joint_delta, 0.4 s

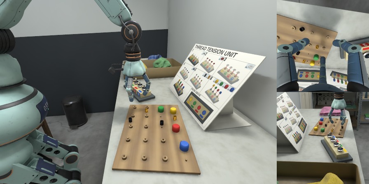R joints 22 35 102 5 36 -71, 448 -188 858, 0 0 -100, 71 71 0, 69, tips 0 -49 146, 34 19 147, -34 20 147. Torso joints 272. Camera 237 -686 1118, 37 83 -43, 90 -43 -5

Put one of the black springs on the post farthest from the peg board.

R576515546532444451464t500520500i483490500m518490500
